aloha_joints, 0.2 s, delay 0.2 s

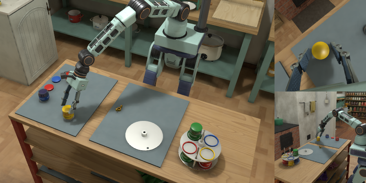R joints 18 63 -14 64 25 25 -16, 733 -329 887, 45 -21 -87, -42 -91 0, 65. Torso joints 398. Base. Camera 1588 405 1999, -68 -28 -68, -40 91 3
[0.308, 1.101, -0.249, 1.119, 0.441, 0.444, -0.280, 0.47, 0.398, 0.000, 0.000, 0.000]

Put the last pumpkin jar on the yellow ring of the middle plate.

[0.308, 1.105, -0.248, 1.117, 0.442, 0.442, -0.280, 0.29, 0.398, 0.000, 0.000, 0.000]
